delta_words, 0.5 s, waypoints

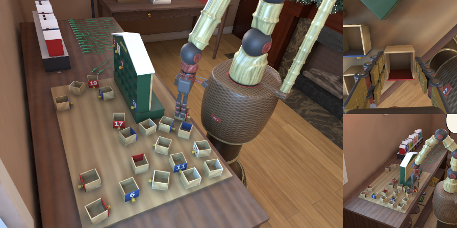R 125 706 859, 1 100 1, 32 -1 95, 49. Camera 778, 7 65 76, 99 -11 0

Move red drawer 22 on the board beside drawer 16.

R right 1 down 14 away 1 tipaway 0 open 10
